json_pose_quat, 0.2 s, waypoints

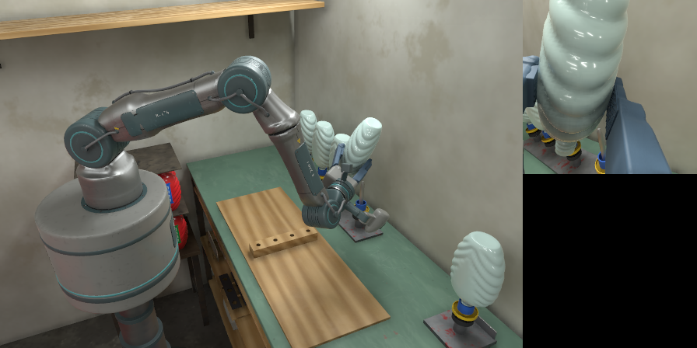R 729 -159 320, 85 50 14, 51 -75 -42, 75. Base. Camera 103 -1009 867, 29 82 -49, 93 -36 -5
{"arm": {"position": [0.729, -0.159, 0.320], "rotation": [0.351, -0.654, -0.031, -0.670], "gripper": 0.075}, "base": [0.000, 0.000, 0.000]}

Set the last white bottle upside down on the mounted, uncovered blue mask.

{"arm": {"position": [0.775, -0.130, 0.323], "rotation": [0.294, -0.611, -0.130, -0.723], "gripper": 0.065}}
